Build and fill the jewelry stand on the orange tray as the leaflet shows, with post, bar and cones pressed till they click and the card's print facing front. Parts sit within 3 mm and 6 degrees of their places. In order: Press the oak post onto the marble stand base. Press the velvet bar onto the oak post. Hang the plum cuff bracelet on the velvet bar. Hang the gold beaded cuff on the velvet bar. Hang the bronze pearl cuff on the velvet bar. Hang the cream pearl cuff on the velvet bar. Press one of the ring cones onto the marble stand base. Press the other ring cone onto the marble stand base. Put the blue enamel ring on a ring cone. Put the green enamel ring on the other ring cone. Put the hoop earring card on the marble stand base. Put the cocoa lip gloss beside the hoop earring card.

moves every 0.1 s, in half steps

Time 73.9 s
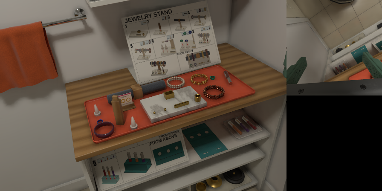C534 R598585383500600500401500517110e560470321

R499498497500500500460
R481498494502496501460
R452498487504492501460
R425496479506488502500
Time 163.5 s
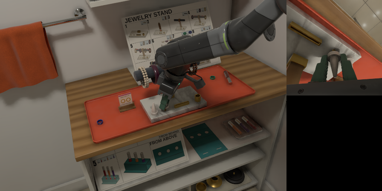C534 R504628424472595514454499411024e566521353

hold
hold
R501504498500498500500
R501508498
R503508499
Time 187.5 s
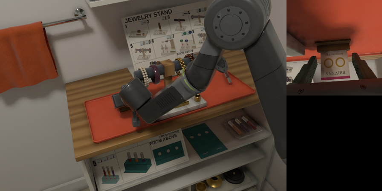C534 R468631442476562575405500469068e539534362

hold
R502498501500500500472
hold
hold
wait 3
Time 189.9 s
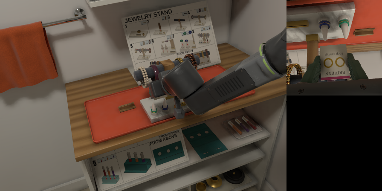C534 R504612425476562575405500469049e572517342

R597508533
R580520527
R559532521
R532540510
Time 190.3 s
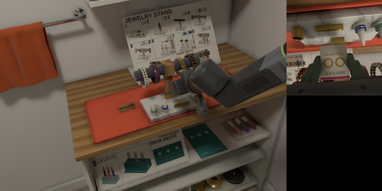C534 R519617430476562575405500469049e579517342

R512538502
R503524499
R500510500
R500502500
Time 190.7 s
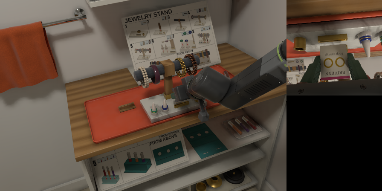C534 R520622431476562575405500469049e577517346

hold
hold
R500502500
R500504500
R502506501
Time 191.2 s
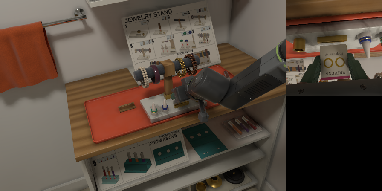C534 R519623431476562575405500469049e577517347

R502508501
R500510500
R502508501
R503508499
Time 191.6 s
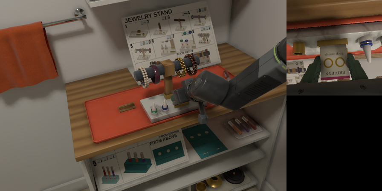C534 R520625431476562575405500469049e576518349

R503508499
R500508500
R500508500
R503506499
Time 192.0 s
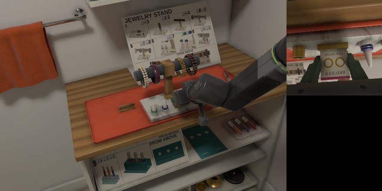C534 R519627431476562575405500469049e575518350

R503502499
hold
hold
R500500500500500500513
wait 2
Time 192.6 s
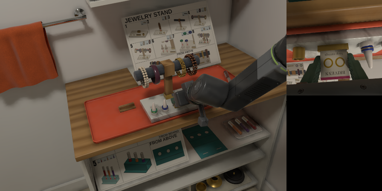C534 R520627431476562575405500469049e575518351

hold
hold
hold
R503498499
hold
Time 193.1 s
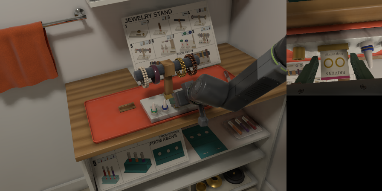C534 R520627431476562575405500469062e575518350

hold
hold
R509482478
R521464459
R548464469492504498500
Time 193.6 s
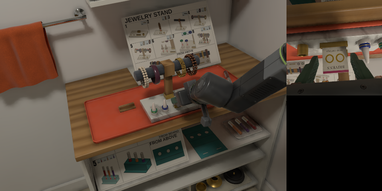C534 R522623426476562575405500469062e579517344

R574476492484510497500
R584486512482514498500
R589496524482514497500
R588504532480514496500
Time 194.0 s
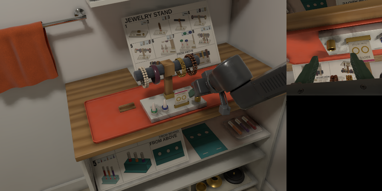C534 R539620427483571568403498477062e587515335

R589506536480514496500
R590506539480514496500
R592504541480516496500
R588504547478516495500
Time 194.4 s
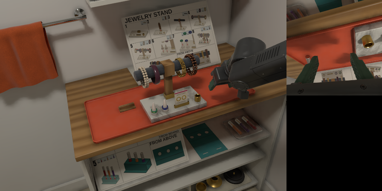C534 R556621434489580559401497486062e588515335

R582502553478514495500
R570498564478514495500
R556496576478516495500
R536494585478516495500
